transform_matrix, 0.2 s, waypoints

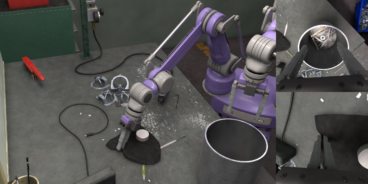R 546 -424 20, 39 -17 -90, -84 35 -43, 5. L 445 -16 278, 0 0 -100, 0 100 0, 80. Camera 1329 -15 940, -74 -32 -59, -42 91 3
right matrix: -0.386 -0.835 0.391 0.546 -0.922 0.347 -0.169 -0.424 0.006 -0.426 -0.905 0.020; gripper: 0.005
left matrix: -1.000 0.000 0.001 0.445 0.000 1.000 -0.002 -0.016 -0.001 -0.002 -1.000 0.278; gripper: 0.080

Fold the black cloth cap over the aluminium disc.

right matrix: -0.385 -0.838 0.387 0.538 -0.923 0.349 -0.163 -0.420 0.002 -0.420 -0.908 0.031; gripper: 0.000
